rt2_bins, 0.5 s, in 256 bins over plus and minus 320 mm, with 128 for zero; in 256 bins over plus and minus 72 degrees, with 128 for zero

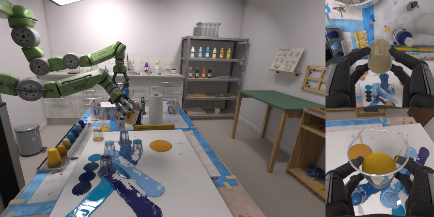R 672 -100 251, 64 -37 -67, -31 -93 21, 58, tips 18 -38 147, 18 36 146, -18 36 146, -18 -38 146. L 584 301 315, 0 0 -100, 100 0 0, 35, tips 18 25 146, 18 -25 146, -18 -23 146, -18 23 147. Base. Camera 695 -978 559, 15 94 -31, 99 -14 3

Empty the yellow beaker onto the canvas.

0 129 129 117 119 162 160 167 128 128 128 128 127 128 128 127 128 128 129 128 128 128 128 128 128 128 216 128 128 128 128 128 128 128 128 128 128 128 128 128 128 128
